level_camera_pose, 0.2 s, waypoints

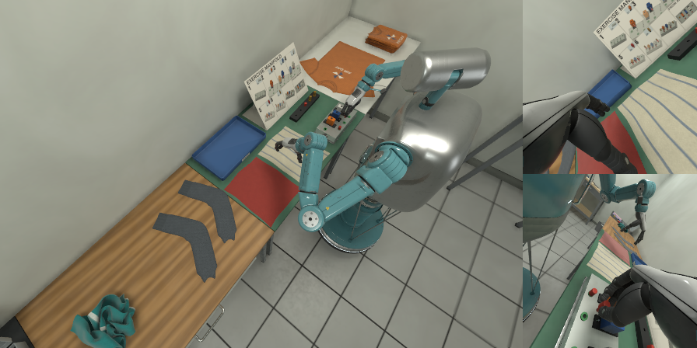R 445 945 892, -7 100 -4, -80 -7 -59, 7, tips 15 36 124, 24 58 125, 6 59 124. L 117 906 606, 0 100 0, 78 0 -62, 96, tips 15 12 123, 21 -106 124, 4 -106 125. Base. Camera 1064, -1 87 49, 100 1 0
R611736473493600496420493441007t500500500i500500500m500500500 L529726401500600500578500438096t500500500i500500500m500500500 B500500500

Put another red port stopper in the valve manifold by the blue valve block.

R612742472494600496420493441000t501511496i498495498m500495498
